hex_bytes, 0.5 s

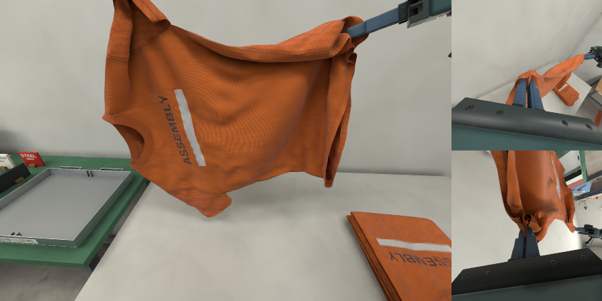R 252 -18 429, -73 37 58, -62 -1 -78, 4. L -214 -93 453, 68 41 60, 66 -1 -75, 5. Base. Head 3 30. Camera 1410, 0 50 87, 100 0 0

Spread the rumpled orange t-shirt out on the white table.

7C87E47F87FE8157F6FFF7F27EF7FC800800800FFF800800800800800
